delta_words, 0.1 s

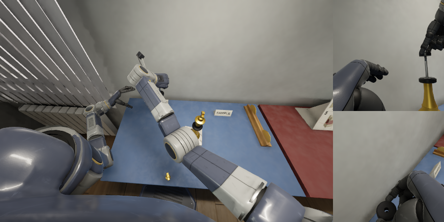R -41 433 530, -18 82 55, 96 1 29, 20, tips 16 22 125, 15 69 125, 7 44 64, -11 43 57, -22 42 52. L -223 531 494, 86 45 25, -18 71 -68, 96, tips 15 12 123, 21 -106 124, 4 -106 125, -13 -107 122, -28 -104 102. Base. Head 16 53. Camera 1474, 0 81 59, 100 0 0

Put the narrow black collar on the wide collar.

R down 15 near 1 close 14t500509498i501491498m500500500r500500500l500500500 L right 0 B500500500
